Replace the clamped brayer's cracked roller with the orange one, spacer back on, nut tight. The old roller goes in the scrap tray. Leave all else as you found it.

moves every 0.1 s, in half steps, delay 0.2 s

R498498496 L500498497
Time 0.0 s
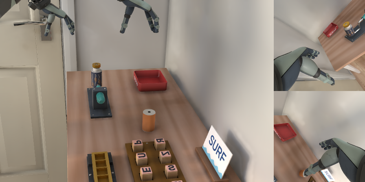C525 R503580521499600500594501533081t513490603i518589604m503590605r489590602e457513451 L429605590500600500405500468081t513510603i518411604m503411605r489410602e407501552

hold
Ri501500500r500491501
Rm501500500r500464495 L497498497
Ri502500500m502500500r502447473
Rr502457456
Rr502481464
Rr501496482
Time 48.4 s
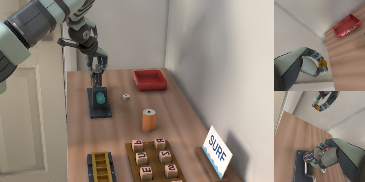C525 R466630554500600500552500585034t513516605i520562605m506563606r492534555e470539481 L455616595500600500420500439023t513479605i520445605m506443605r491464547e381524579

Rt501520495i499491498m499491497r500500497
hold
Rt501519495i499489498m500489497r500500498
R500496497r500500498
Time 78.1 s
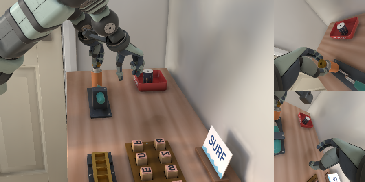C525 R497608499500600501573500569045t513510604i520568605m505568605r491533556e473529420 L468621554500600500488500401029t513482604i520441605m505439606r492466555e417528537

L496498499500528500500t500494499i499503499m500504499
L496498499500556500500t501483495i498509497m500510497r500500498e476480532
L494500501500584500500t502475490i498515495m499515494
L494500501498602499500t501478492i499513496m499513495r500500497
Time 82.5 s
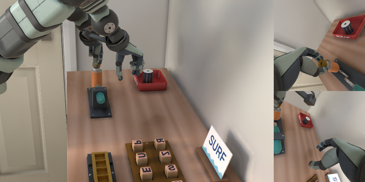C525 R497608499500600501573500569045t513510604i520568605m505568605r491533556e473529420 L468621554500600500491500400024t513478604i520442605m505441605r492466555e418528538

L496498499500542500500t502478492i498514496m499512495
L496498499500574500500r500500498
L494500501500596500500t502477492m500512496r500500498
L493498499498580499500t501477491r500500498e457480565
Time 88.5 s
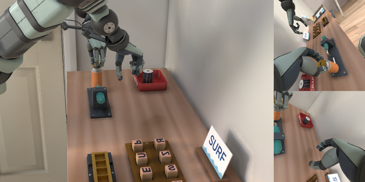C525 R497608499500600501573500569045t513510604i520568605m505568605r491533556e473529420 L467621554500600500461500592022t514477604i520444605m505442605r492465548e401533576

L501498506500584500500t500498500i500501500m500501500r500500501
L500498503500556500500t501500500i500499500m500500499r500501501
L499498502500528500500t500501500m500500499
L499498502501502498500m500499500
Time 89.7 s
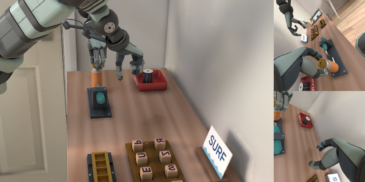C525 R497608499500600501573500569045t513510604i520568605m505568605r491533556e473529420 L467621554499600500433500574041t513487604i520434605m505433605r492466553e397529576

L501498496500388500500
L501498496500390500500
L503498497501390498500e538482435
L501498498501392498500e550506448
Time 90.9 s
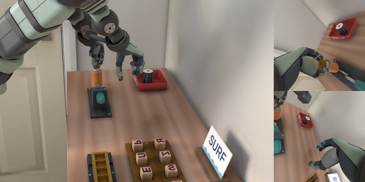C525 R497608499500600501573500569045t513510604i520568605m505568605r491533556e473529420 L468621553500600500487500401029t513482604i520441605m505439606r492466555e418528539

Lt499497500i500499500
Lt500497499i499503499m500504499
L497500500500504500500t501487496i499509498m499509497r500500498
L497500500500522500500t501482494i498512497m499512496
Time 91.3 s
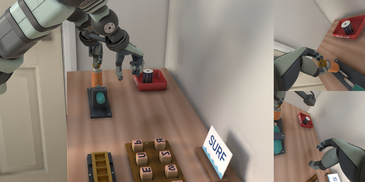C525 R497608499500600501573500569045t513510604i520568605m505568605r491533556e473529420 L468621554500600500491500400026t513479604i520441605m506439605r492466555e418529538

L497498500500546500500t502479493i498513497m499512496r500500497
L494498501500576500500t502476491i498514496m500513495
L494500501500598500500r500500498
L493500499498606499500t502474490i498514496m500514495r500500498e442478592
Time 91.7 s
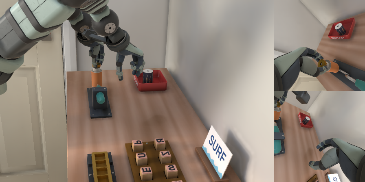C525 R497608499500600501573500569045t513510604i520568605m505568605r491533556e473529420 L468621554500600500459500409021t514477604i520444605m505442605r492466552e413524542

L493500502497606500500t502472488i498515495m499515494r500500498
L493500502500606500500t501473489r500500498e437494586
L493500502500606500500t500478492i498513496m500513496r500500498e449494556
L495500503500608500500t499483494i499510497m501510497r500499498
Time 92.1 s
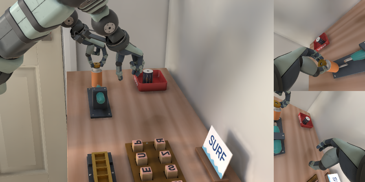C525 R497608499500600501573500569045t513510604i520568605m505568605r491533556e473529420 L467621553500600500406500465021t514476604i520444605m504442605r492466550e400521561

L495500503498612499500t499485496i499509498m501509498
L496500505498612499500t499487496i499507498m500508497r500499499
L498500506500614500500t500490498i499505499m500507498r500499499
L498500506500612500500t500491498m500506498
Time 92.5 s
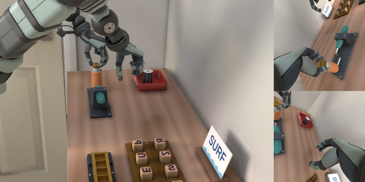C525 R497608499500600501573500569045t513510604i520568605m505568605r491533556e473529420 L467621554500600500410500545022t512477604i520444605m505441605r492465548e394526574

L498500506500612500500t500489497m500507498
L499500504500612500500t499488497i499507499r499499499
L501500506500610500500t500489497i499506498m500506498
L499500504500590500500t500496499i499503499m500503499r500500501
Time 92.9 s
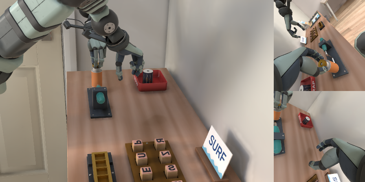C525 R497608499500600501573500569045t513510604i520568605m505568605r491533556e473529420 L467621554500600500473500596022t513478604i521444606m505441605r492464547e404534575

L500500503500564500500t500501500i500500499m500501500r501501501
L499500502503538500500i500499500m500500499
L499500502t500501500m500499500
L497500500500486500500t500502500
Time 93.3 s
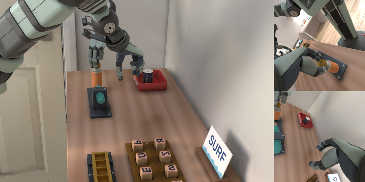C525 R497608499500600501573500569045t513510604i520568605m505568605r491533556e473529420 L467621555500600500524500597025t513478604i521442605m505440606r492465548e413541571

L497500500500460500500t499503500i500498500m500498500
L497498500500430500500t499506500i499493500m500494500r500500501
L497498497500406500500t500507500i499491499m500493499r500501504
L495498496500396500500i499495500m500496500r500501505
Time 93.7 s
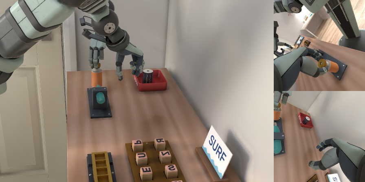C525 R497608499500600501573500569045t513510604i520568605m505568605r491533556e473529420 L467622555500600500497500600031t513482604i521439606m505437606r492465548e408537574

L495498496500392500500m500500499r500501505
L498498496500390500500i500501500m500502500r500501504
L500500497500392500500e468468489
L501500498503392500500
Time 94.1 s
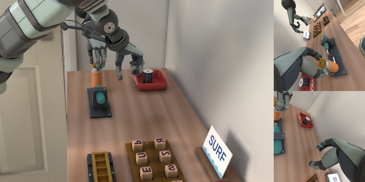C525 R497608499500600501573500569045t513510604i520568605m505568605r491533556e473529420 L467622554499600500426500567040t513487604i520434605m505434605r492466554e396528575

L501498498503390500500t500499500i500501500
L503498497501392498500t500496500i500504500m500504500e530468429
L501498496501396498500t500495500i500505500m500505500e544488438
L501498498500410500500i500505500m500505500
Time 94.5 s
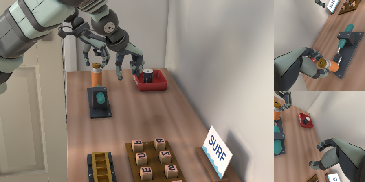C525 R497608499500600500573500569045t513510604i520568605m505568605r491533556e473529420 L467622554499600500400499503039t513486604i520435605m505435605r492467555e395522569

L502498501498432499500t500496500i500504500m500505500
L500498500501460498500i500504500m500499500
L497498500500484500500t499497500i500504500
L494500501500510500500t499497500m500498500
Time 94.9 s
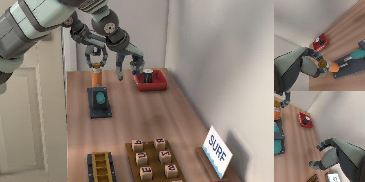C525 R497608499500600501573500569045t513510604i520568605m505568605r491533556e473529420 L468622554500600500415500448028t513481604i520441605m505440605r492467555e403520555

L496500502500536500500t499500500i500501500m500502500
L496502502500564500500t501489497i499506498m500508498r499499499e467502553
L494500501497588500500t502483495i499509497m500510497r500500497e460504558
L493498502498602499500t502482495i499510497
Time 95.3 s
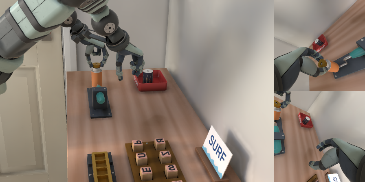C525 R497608499500600501573500569045t513510604i520568605m505568605r491533556e473529420 L467622553500600500405500467024t513479604i520443605m505440605r492466555e401520559

L495498503498608499500t502480494i499512497m500510497r500500498
L496498505498610499500t502477491i498514496m499512495r500500498
L497498503498612499500t502474489i497515495m499514495r500500498
L497498503500610500500t502473488i497516494m499514494r500500498
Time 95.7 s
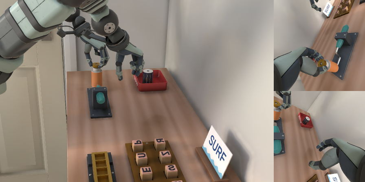C525 R497608499500600501573500569045t513510604i520568605m505568605r491533556e473529420 L467622554499600500406500534022t514477604i521443605m505441605r492466552e395523570

L499498504501610498500t502470486i497519493m500517493r500500498
L502498504498610499500t501473488i498518494m500516494r500500498
L502496504498610499500t500477491i498515495m500513495r500499498
L500498503500594500500t499488496i499507498m500506498r500499500
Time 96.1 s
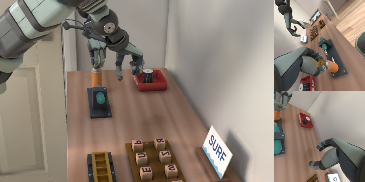C525 R497608499500600501573500569045t513510604i520568605m505568605r491533556e473529420 L467622554500600500470500595020t515476604i520444605m504442605r492466549e404534575

L500498503500570500500t500500499i499500500m501500500r500500501
L499496502500542500500t500501500i500499500m500499500
L499498502500518500500
Li499500500m500499500
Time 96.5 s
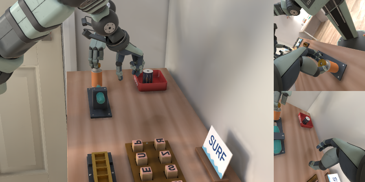C525 R497608499500600501573500569045t513510604i520568605m505568605r491533556e473529420 L467622555500600499523501597024t515478603i520442605m504440605r492466549e413541571

L497498500t499501500i499499500
Lt499506500i499496500m500495500r500500501
Lt498510500i500493499m501492499r500500503
Li500494500m501494500r500500504
Lt499502500i500499500m501500500r500500504
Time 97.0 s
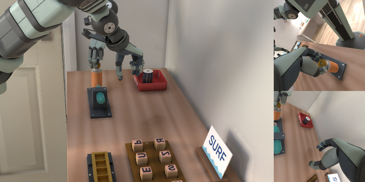C525 R497608499500600501573500569045t513510604i520568605m505568605r491533556e473529420 L467622555500600500525501597031t514481604i519438605m504437605r492466550e413541571

L498498499501474498500t499500500i500501500r500500503
L498500499501436498500
L496498499500412500500
L496498499500406500500r500500501
